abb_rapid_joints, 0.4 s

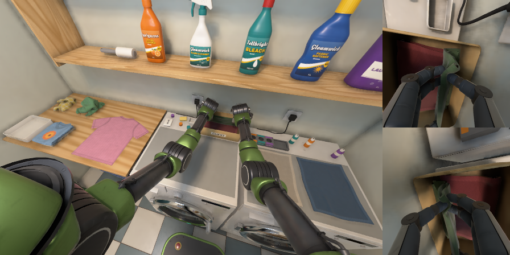R joints -13 49 49 -21 -42 -154, 860 -80 96, 32 0 -95, -94 7 -32, 0, tips 0 -6 141, 12 8 144, -12 8 144. L joints -12 48 50 -19 -42 -156, 859 91 96, 32 0 -95, 94 7 32, 1, tips 0 8 141, 12 -10 145, -12 -9 144. Torso joints 600. Base. Camera 114 22 756, 66 19 -73, 27 -96 0
T_ROB_R: MoveAbsJ [-13.0,49.4,48.7,-21.2,-42.0,-154.0], vmax, fine, tool0;
T_ROB_R: g_MoveTo 0.0;
T_ROB_R: Set_thumb [0.0,-6.0,141.1];
T_ROB_R: Set_index [11.5,8.5,144.4];
T_ROB_R: Set_middle [-11.5,8.0,144.2];
T_ROB_L: MoveAbsJ [-11.9,48.5,50.4,-19.1,-42.2,-156.1], vmax, fine, tool0;
T_ROB_L: g_MoveTo 0.8;
T_ROB_L: Set_thumb [0.0,8.3,141.5];
T_ROB_L: Set_index [11.5,-10.4,144.6];
T_ROB_L: Set_middle [-11.5,-8.7,144.4];
Set_torso [600.4];
Set_base [0.0,0.0,0.0];

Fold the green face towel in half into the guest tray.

T_ROB_R: MoveAbsJ [-12.8,52.0,43.9,-17.0,-48.0,-156.8], vmax, fine, tool0;
T_ROB_R: Set_thumb [0.0,16.6,127.2];
T_ROB_R: Set_index [11.5,-12.0,133.8];
T_ROB_R: Set_middle [-11.5,-11.0,134.1];
T_ROB_L: MoveAbsJ [-11.9,51.1,45.4,-16.0,-48.1,-158.6], vmax, fine, tool0;
T_ROB_L: g_MoveTo 0.0;
T_ROB_L: Set_thumb [0.0,-14.4,127.9];
T_ROB_L: Set_index [11.5,10.7,133.8];
T_ROB_L: Set_middle [-11.5,11.2,134.4];
